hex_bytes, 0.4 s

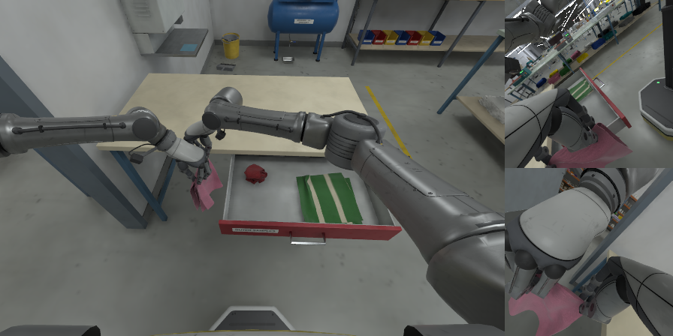R -180 546 512, 0 100 0, -99 0 12, 2, tips 16 36 135, 25 53 135, 7 54 137, -11 51 132. L -176 546 404, 0 100 0, -100 0 9, 0, tips 17 -41 135, 25 -56 136, 7 -58 135, -11 -52 132. Base. Head 0 50. Camera 1486, 0 77 64, 100 0 0

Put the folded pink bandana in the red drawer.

7EC477AB77E58007F3FFF800800800800800800800800800800800800803470AB37EE800802FFF800800800800800800800800800800800800800800800800800
